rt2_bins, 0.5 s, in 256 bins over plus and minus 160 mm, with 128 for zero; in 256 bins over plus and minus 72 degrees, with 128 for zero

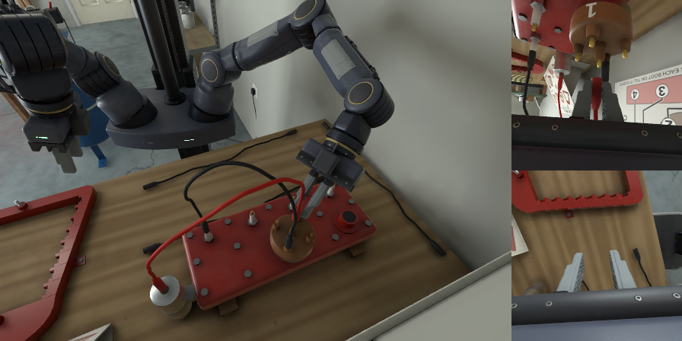R 504 -93 268, 1 -26 -97, -100 -5 0, 34. L 639 341 221, 51 -58 -63, 75 66 0, 12. Base. Camera 884 230 628, -65 7 -76, 11 99 -1

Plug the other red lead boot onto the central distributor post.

0 128 128 128 128 128 128 177 132 126 123 128 127 128 255 128 128 128
